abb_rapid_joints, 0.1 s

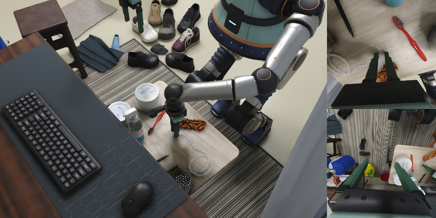R joints 119 48 -108 100 -70 91 -131, 438 -236 863, 0 0 -100, 0 100 0, 80. L joints 75 18 -91 62 -100 78 29, 539 120 622, 1 0 -100, -29 -96 0, 18. Torso joints 156. Camera 999 694 1750, -35 -49 -80, -77 63 -4
T_ROB_R: MoveAbsJ [119.4,48.1,-108.3,100.1,-70.4,90.8,-130.9], vmax, fine, tool0;
T_ROB_R: g_MoveTo 80.0;
T_ROB_L: MoveAbsJ [75.3,18.2,-91.1,62.4,-100.1,78.0,28.6], vmax, fine, tool0;
T_ROB_L: g_MoveTo 18.0;
Set_torso [156.0];

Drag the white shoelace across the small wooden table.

T_ROB_L: MoveAbsJ [74.5,17.7,-91.3,61.3,-100.5,77.1,28.3], vmax, fine, tool0;
